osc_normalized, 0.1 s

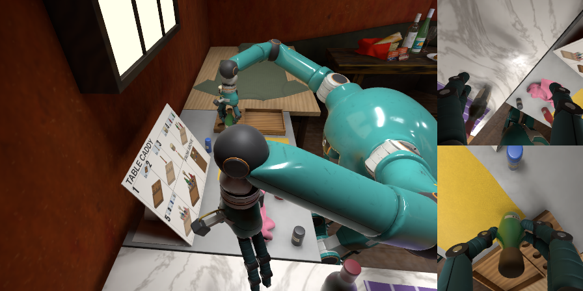R 517 -228 113, 0 0 -100, 72 -69 0, 36, tips 0 -27 145, 12 25 146, -12 27 147. L 498 468 267, 0 -1 -100, 47 -88 1, 126, tips 0 75 145, 12 -74 147, -12 -74 147. Base. Camera 510 730 711, 5 -79 -61, -100 -3 -4

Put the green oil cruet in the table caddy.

[0.050, -0.128, -0.016, 0.000, 0.000, 0.000, 0.67, 0.000, 0.000, 0.000, 0.000, 0.000, 0.000, 0.000, 0.000, 0.000, 0.000, 0.000, 0.000, 0.000, 0.000, 0.000, -1.00, 0.000, 0.000, 0.000, 0.000, 0.000, 0.000, 0.000, 0.000, 0.000, 0.000, 0.000, 0.000]
